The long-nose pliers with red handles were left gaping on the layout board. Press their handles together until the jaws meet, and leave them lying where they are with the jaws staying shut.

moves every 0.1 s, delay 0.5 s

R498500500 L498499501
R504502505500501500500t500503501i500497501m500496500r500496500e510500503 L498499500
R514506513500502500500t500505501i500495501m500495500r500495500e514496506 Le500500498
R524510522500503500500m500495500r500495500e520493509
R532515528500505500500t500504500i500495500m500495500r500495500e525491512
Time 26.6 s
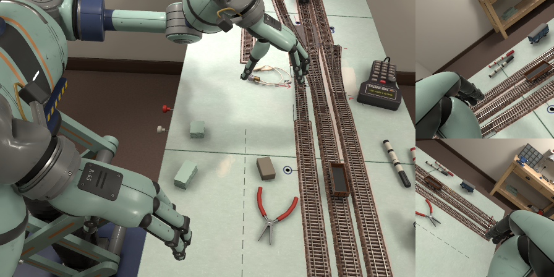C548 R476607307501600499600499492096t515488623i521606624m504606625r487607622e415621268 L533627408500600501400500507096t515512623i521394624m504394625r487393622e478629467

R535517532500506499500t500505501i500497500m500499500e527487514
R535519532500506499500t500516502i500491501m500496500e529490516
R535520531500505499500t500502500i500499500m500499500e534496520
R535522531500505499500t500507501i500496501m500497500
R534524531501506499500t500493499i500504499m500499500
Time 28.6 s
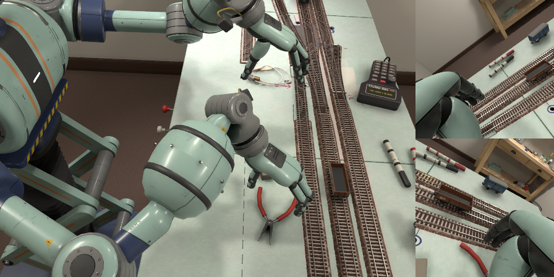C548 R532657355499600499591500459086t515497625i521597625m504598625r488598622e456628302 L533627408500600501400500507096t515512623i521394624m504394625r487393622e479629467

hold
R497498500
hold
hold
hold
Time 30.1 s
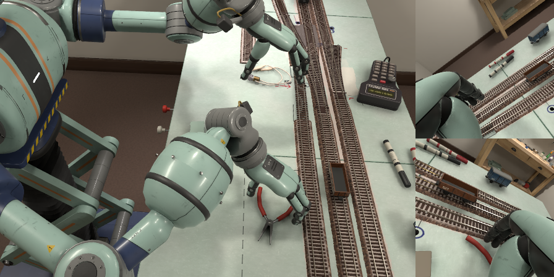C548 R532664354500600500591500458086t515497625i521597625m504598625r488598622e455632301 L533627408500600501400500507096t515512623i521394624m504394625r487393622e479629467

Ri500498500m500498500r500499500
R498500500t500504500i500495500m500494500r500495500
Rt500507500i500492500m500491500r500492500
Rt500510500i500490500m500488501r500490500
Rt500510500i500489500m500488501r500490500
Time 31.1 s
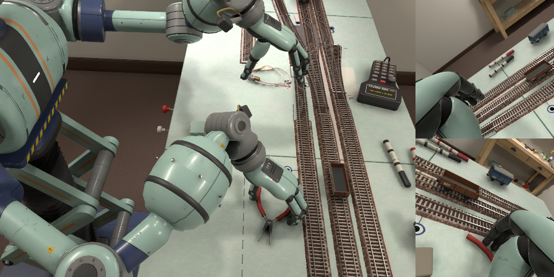C548 R532665354500600500591500458069t515505625i521588625m504588625r488588622e455633301 L532627408500600501400500507096t515512623i521394624m504394625r487393622e479629467

Rt501512499m500498499
Rt500511499i500488499m500493500r500498500
Rt500507499r500494500
Rt499502500i500492500r500492500
Rt500502500i500495500m500498500r500496500
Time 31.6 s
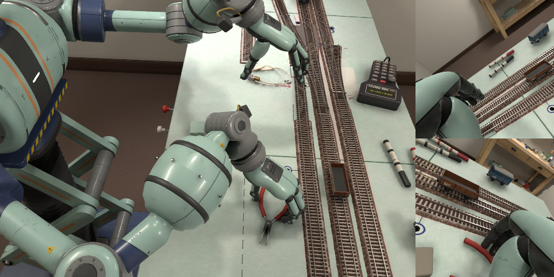C548 R532665354500600500591500458055t515512625i521582625m504581625r488579622e455633301 L532627408500600501400500507096t515512623i521394624m504394625r487393622e479629467

R498499501t500502500i500499500m500500499r500502500
R498498501t500501500i500501500m500502500r500506500
R499496501i500502500r500506500
R499493500t501500500m500502500r500504500
R499485500t501499500i500502500m500502500r500503500
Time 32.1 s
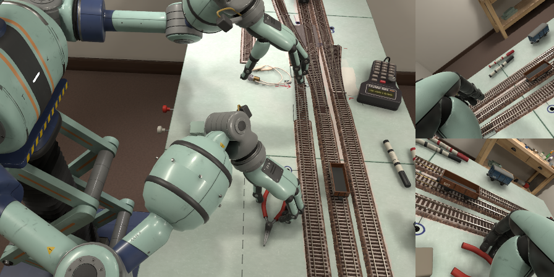C548 R532665354500600500591500458044t515517624i521577625m504576625r488572622e455633301 L532627408500600501400500507096t515512623i521394624m504394625r487393622e478629467

R498476500t500495500i500504500m500504500r500504500
R496464498t500492500i500507500m500507500r500507500e506482507
R494455496t500489500i500510500m500510500r500509500e504477504
R490451493t500489500i500511500m500511500r500511500
R486456490t500491500
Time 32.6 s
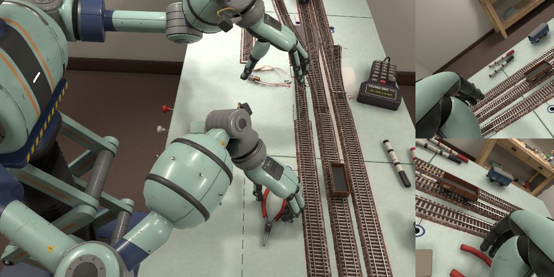C548 R532663354500600500591500459047t515517624i521579626m504578625r488579622e455632301 L533627408500600501400500507096t515512623i521394624m504394625r487393622e478629467

R486462489
R487473490
R491485494
hold
hold
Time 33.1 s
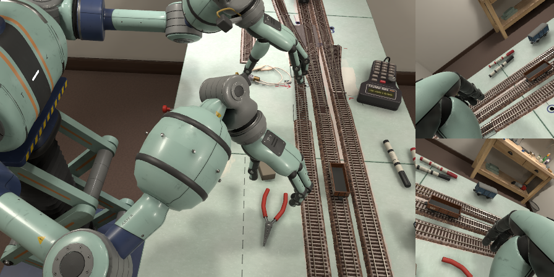C548 R529642352500600500591500458073t515504625i521592626m504591625r488591622e456622301 L532627408500600501400500507096t515512623i521394624m504394625r487393622e478629467

hold
hold
hold
hold
hold
